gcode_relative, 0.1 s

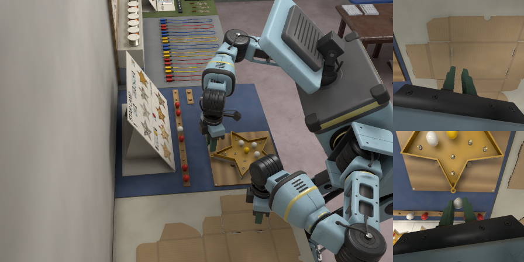R 495 6 90, 1 0 -100, -35 94 0, 21. L 361 338 112, -1 0 -100, 13 99 0, 16. Base. Camera 569 1186 1222, -1 -74 -67, -100 0 1

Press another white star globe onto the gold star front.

T1 G91 G1 X-24.5 Y3.2 Z-0.5 A0.0 B0.0 C0.0 S9.7
